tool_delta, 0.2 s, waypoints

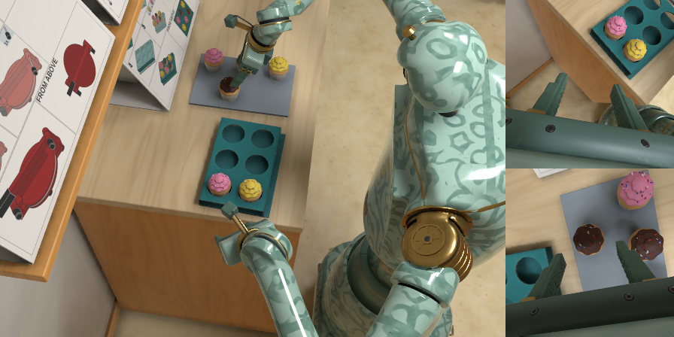R -7 1216 1045, -39 92 6, 17 1 99, 70. L -11 1168 560, -28 79 55, 89 0 46, 60. Base. Camera 1326, 2 85 53, 100 -2 0

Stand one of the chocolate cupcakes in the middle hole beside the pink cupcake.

R500500537 L500500500 B500500500
